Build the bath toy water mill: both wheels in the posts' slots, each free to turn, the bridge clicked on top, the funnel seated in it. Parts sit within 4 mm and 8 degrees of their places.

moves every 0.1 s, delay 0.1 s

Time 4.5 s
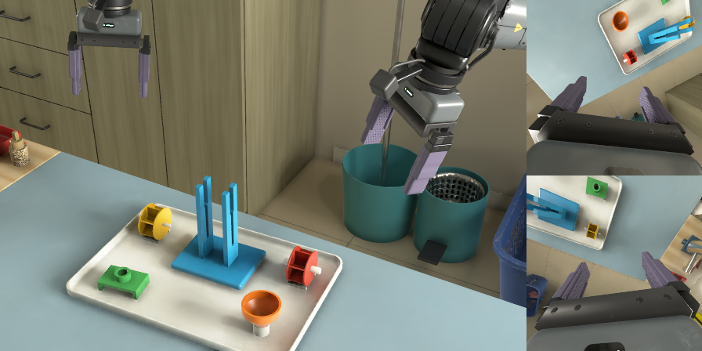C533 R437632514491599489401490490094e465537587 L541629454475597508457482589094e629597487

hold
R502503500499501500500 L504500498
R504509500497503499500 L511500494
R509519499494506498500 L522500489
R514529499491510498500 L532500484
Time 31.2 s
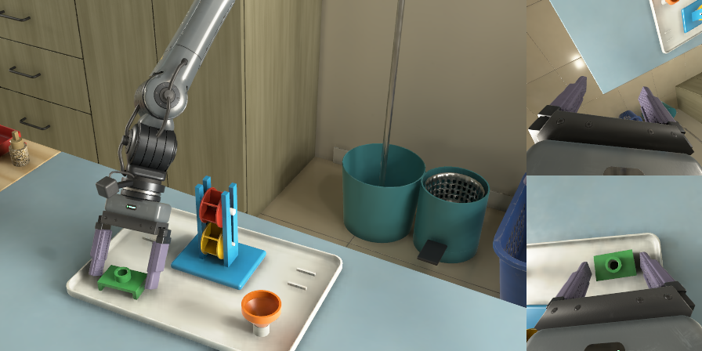C533 R443692469480579443406500533088e491585552 L590629429475597508457482589094e651599491

R500500500500500500460
hold
hold
R500500499500500500460
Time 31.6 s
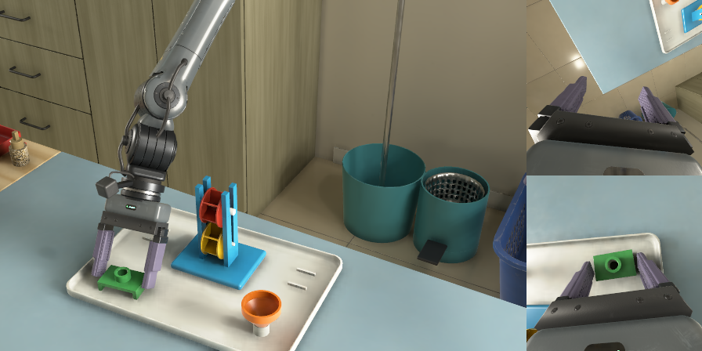C533 R443692469480579443406500533068e491585552 L590629429475597508457482589094e651600491

R500500500500500500490
R500500500500500500490
R500500500500500500490
hold
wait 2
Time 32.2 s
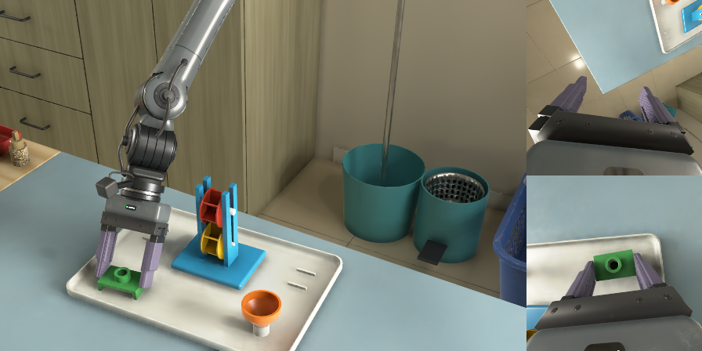C533 R443692468480579442406500533067e491585552 L590629429475597508457482589094e651600491

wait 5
R500493501
R500485501e499499516
R499472501
R501461500
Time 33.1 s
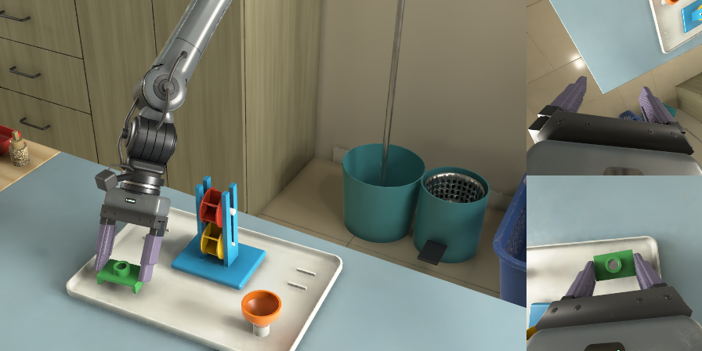C533 R443687469480579443406500533067e491584555 L590629429475596508458482589094e651599491

R505454502
R512453505500501500500
R521456508500502500500e497487538
R528460510500502500500
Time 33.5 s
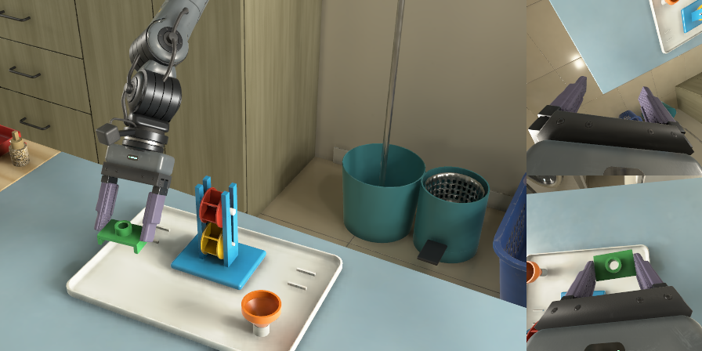C533 R447667470479579443406500535067e487579571 L589629429475596508458482589094e650599492

R533465512499503500500
R536469513499503500500
R541478515500503499500
R543487516500504499500
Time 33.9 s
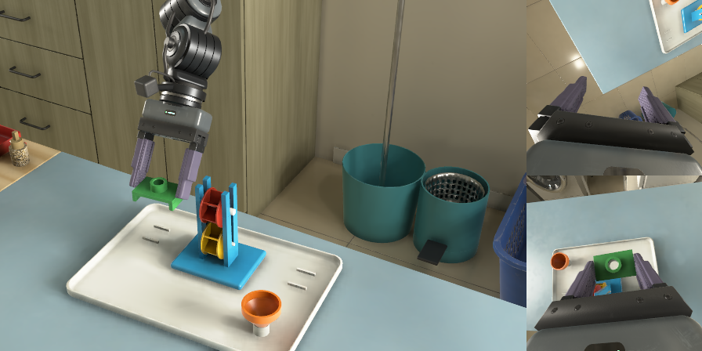C533 R462652476476579444408500538067e487572586 L590629429475596508458482589094e650600491

R540495515e514499519
R534500513500502500500
R523502509500502500500
R513502505
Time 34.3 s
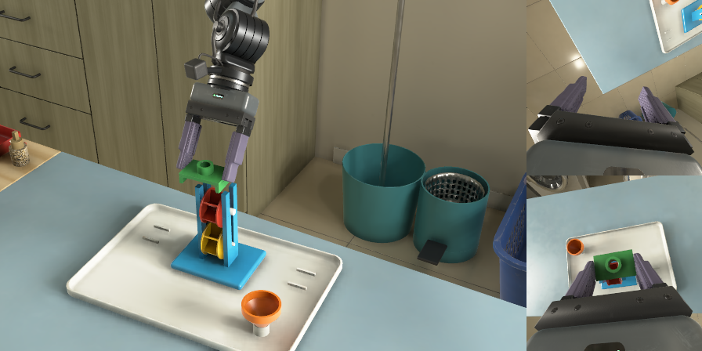C533 R478650482475579445409500542067e492571595 L590629429475597508457482589094e650599491

R506501502
hold
hold
hold
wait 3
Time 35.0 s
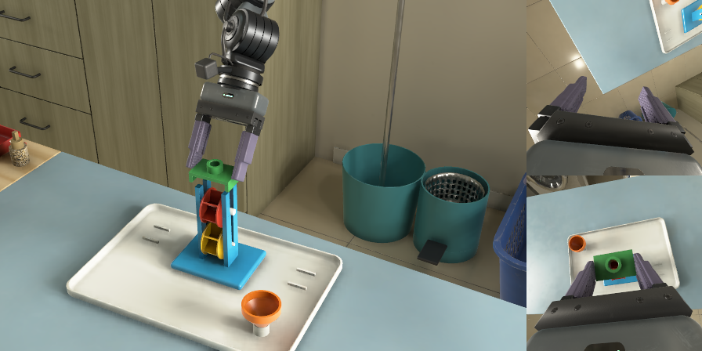C533 R480650483474579445410500543067e493571596 L590629429475597508457482589094e651599491

R500503499
R500506499
R501507500
R500508500
R500510500
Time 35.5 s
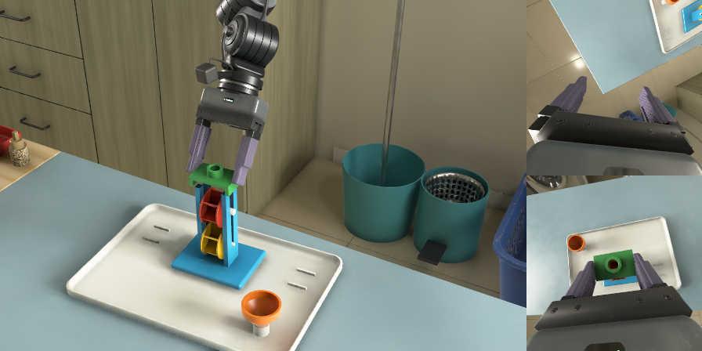C533 R481653483474579445409500542067e494572596 L590629429475597508457482589094e651599491

R500512500
R500511501
R500511501
R500512501
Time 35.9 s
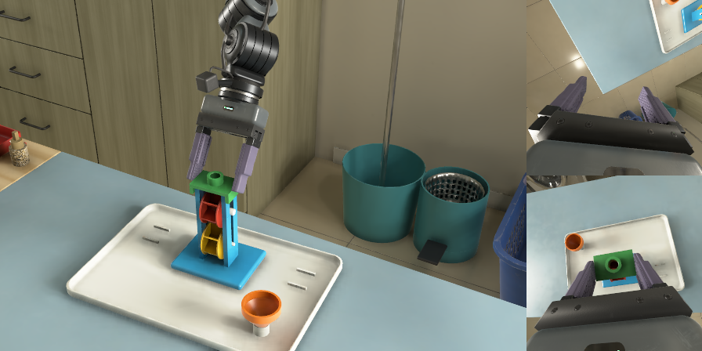C533 R480656483474579444410500543067e495573595 L589629429475597508458482589094e651599491

hold
hold
R500510500
R500506500
R500501500
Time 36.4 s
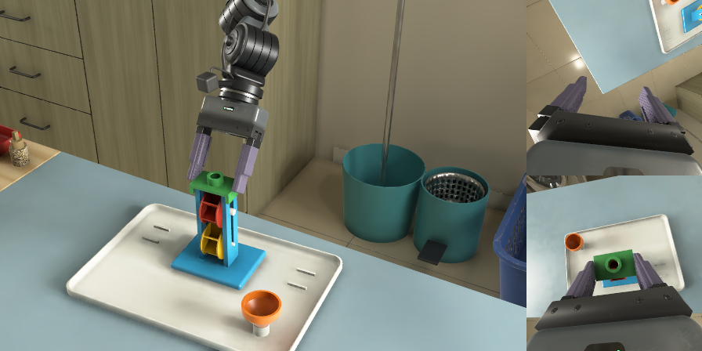C533 R480656483474579444410500543067e495573595 L589629429475596508457482589094e650600492

R500498500
R500495500
R500494500
hold
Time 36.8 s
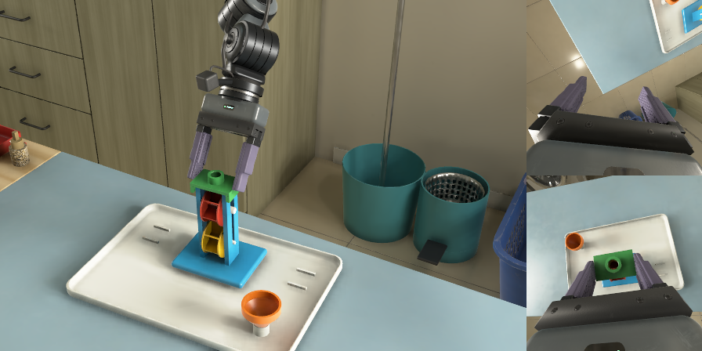C533 R480655483474579445410500543067e494573595 L590629429475597508457482589094e651600491

hold
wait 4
R500501500
R500503500499500500500
R500503500
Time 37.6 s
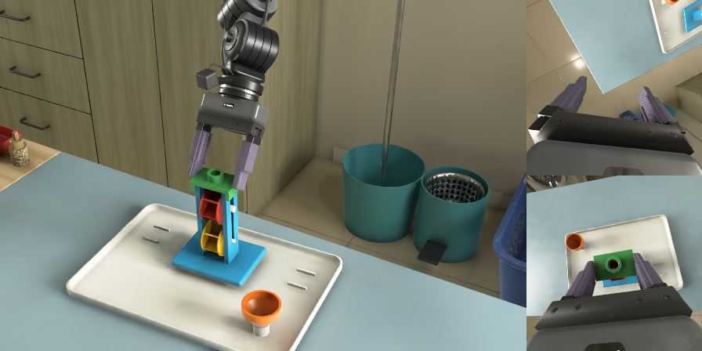C533 R480655483474579445410500543067e494573595 L590629429475597508457482589094e651599491

R500503500499500500527
hold
hold
hold
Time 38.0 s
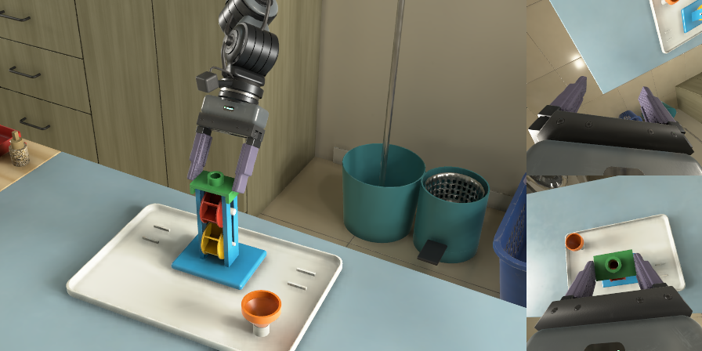C533 R481656483474579444409501543067e494573595 L590629429475597508457482589094e651599491

hold
hold
hold
hold
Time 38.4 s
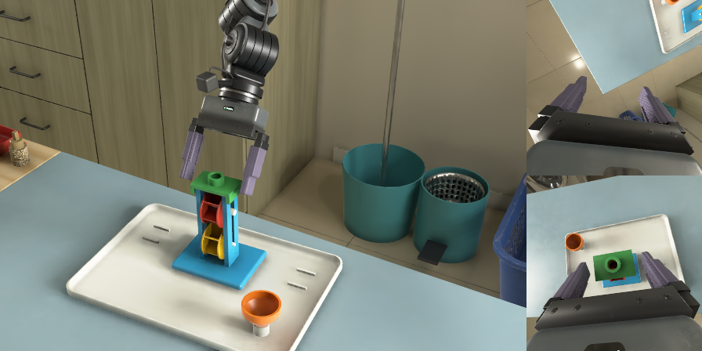C533 R480656483474579444410501543094e495573595 L590629429475597508457482589094e651599491

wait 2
R500494500
R500486499
R502476495e497495502
R506471488500500500486
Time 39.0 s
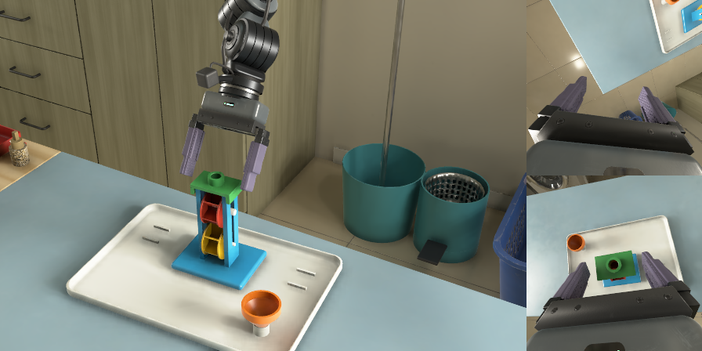C533 R481653483474579444410501543094e493572596 L590629429475597508457482589094e651599491

R513486475
R518505462499500501500
R522517457
R522521459499500501500
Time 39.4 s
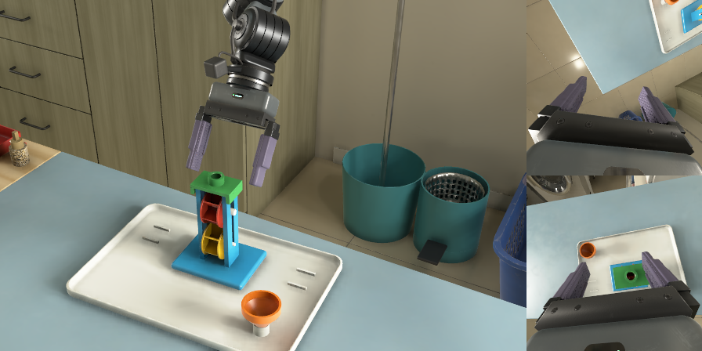C533 R485647472474578444410501543094e496577590 L589629429475597508457482589094e650599492

R520523460499500501500e520527462
R520525461498500501500e521523462
R519530465
R514534472499500501500
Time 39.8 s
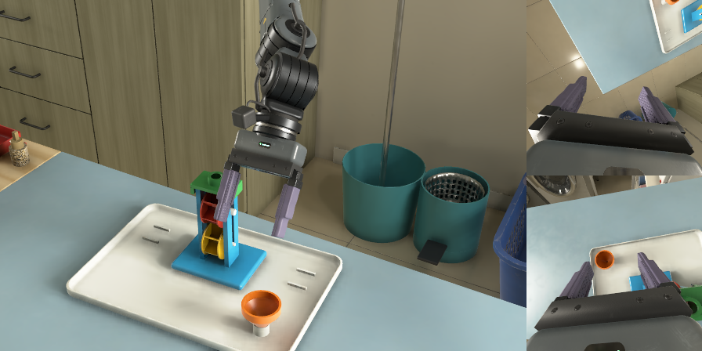C533 R496659452473577442410500543080e506591568 L590629429475597508457482589094e650599492

R508535484
R503533495499500501500
R500524501
R500514501
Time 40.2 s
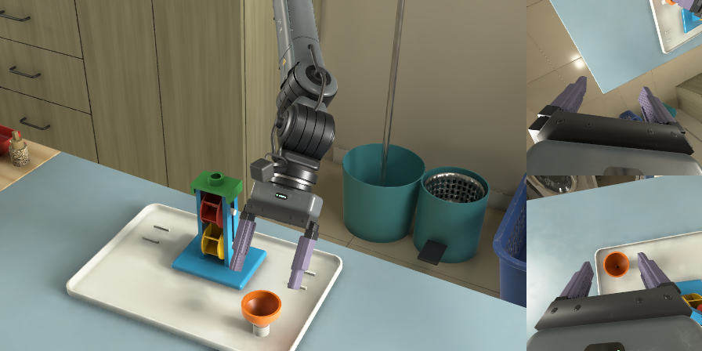C533 R499673446472576441410499543080e510594561 L590629429475597508457482589094e650599492

R500506500
hold
R500501501
hold
hold
